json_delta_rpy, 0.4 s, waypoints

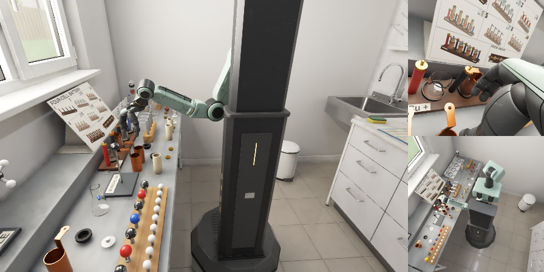R 51 578 169, -1 1 -100, 63 77 0, 64, tips 19 15 149, 31 98 149, 8 98 150, -13 49 79. Base. Camera -970 289 627, 90 -7 -44, -8 -100 1

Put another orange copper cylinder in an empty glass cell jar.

{"arm": {"position": {"x": -27.5, "y": -33.0, "z": -17.1}, "rotation": {"roll": -0.5, "pitch": -0.4, "yaw": -21.2}, "thumb": {"thumb_x": 0.1, "thumb_y": 0.4, "thumb_z": 0.0}, "index": {"index_x": 0.0, "index_y": 0.2, "index_z": 0.0}, "middle": {"middle_x": 0.4, "middle_y": -0.1, "middle_z": 0.0}, "ring": {"ring_x": -0.2, "ring_y": -0.1, "ring_z": -0.2}}, "base": {"forward": -0.2, "left": 0.0, "turn_left": 0.0}}
